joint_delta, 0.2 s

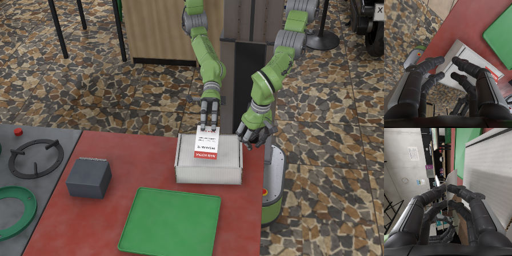R joints -25 -34 31 93 -42 -27 -122, 538 -65 169, 96 12 -26, -26 -3 -97, 0, tips 18 -7 148, 18 6 146, -18 6 146, -18 -7 147. L joints -10 8 48 51 139 133 -85, 562 83 156, 1 -13 -99, 67 -74 11, 13, tips 18 14 147, 18 -14 146, -18 -14 147, -18 14 146. Torso joints 845. Base. Camera 1608 171 1179, -71 -20 -68, -23 97 -4

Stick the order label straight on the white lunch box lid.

R502488512501522502478500t500503499i500497499m500496498r500504498 L482508498488512482433500t500500500i500500500m500500500r500500500 B500500500
